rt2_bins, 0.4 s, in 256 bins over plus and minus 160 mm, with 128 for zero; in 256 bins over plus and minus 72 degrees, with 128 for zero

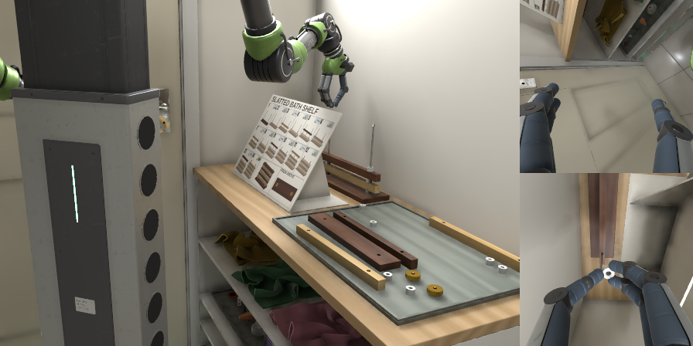R 636 -361 259, -2 1 -100, -75 66 2, 5, tips 0 -12 145, 12 12 146, -12 9 146. L 238 194 65, 75 -13 -64, -63 11 -77, 126, tips 0 75 145, 12 -74 147, -12 -74 147. Base. Camera -929 -583 475, 92 27 -28, 29 -96 2

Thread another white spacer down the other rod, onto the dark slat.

0 137 132 131 127 127 129 255 128 128 128 128 128 128 128 128 128 128 128 128 128 128 128 0 128 128 128 128 128 128 128 128 128 128 128 128
